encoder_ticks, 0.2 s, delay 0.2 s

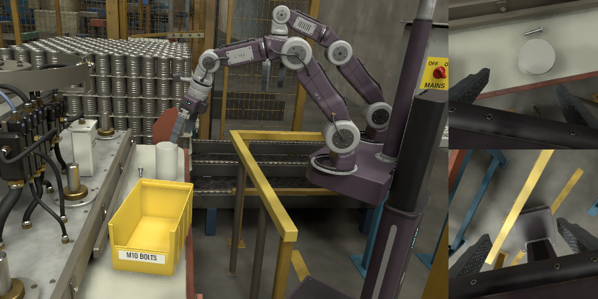R joints -34 34 36 0 110 34, 405 42 1194, 0 0 -100, 0 -100 0, 110. L joints 33 29 78 3 53 -12, 495 451 1064, 30 14 -94, 37 -93 -2, 110. Torso joints 654. Camera -299 1252 1450, 57 -74 -36, -78 -62 6
1666,2433,2460,2047,3299,2429,110,2418,2383,2931,2084,2657,1908,110,654

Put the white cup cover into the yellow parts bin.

1666,2431,2463,2048,3298,2430,110,2371,2460,2893,2051,2539,2043,110,654
